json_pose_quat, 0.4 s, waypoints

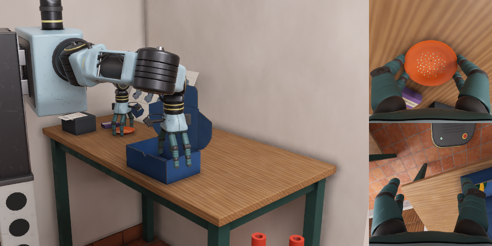R 324 -250 151, 0 0 -100, 7 100 0, 112, tips 19 -66 131, 19 66 131, -19 66 131, -19 -66 131. L 434 496 14, 0 0 -100, -71 -71 0, 92, tips 19 54 131, 19 -53 131, -19 -51 131, -19 54 131. Base. Camera -226 -1366 611, 45 85 -28, 89 -46 0
{"right": {"position": [0.324, -0.250, 0.151], "rotation": [0.002, -0.035, -0.999, 0.001], "gripper": 0.112, "thumb": [0.019, -0.066, 0.131], "index": [0.019, 0.066, 0.131], "middle": [-0.019, 0.066, 0.131], "ring": [-0.019, -0.066, 0.131]}, "left": {"position": [0.434, 0.496, 0.014], "rotation": [0.001, -0.924, 0.382, 0.000], "gripper": 0.092, "thumb": [0.019, 0.054, 0.131], "index": [0.019, -0.053, 0.131], "middle": [-0.019, -0.051, 0.131], "ring": [-0.019, 0.054, 0.131]}, "base": [0.000, 0.000, 0.000]}

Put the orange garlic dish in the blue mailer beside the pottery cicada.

{"right": {"rotation": [0.000, -0.031, -1.000, 0.001], "middle": [-0.019, 0.066, 0.132]}, "left": {"position": [0.434, 0.496, 0.018], "rotation": [0.002, -0.924, 0.382, -0.001], "gripper": 0.073, "thumb": [0.019, 0.038, 0.132], "index": [0.019, -0.029, 0.132], "middle": [-0.019, -0.029, 0.132], "ring": [-0.019, 0.028, 0.132]}}
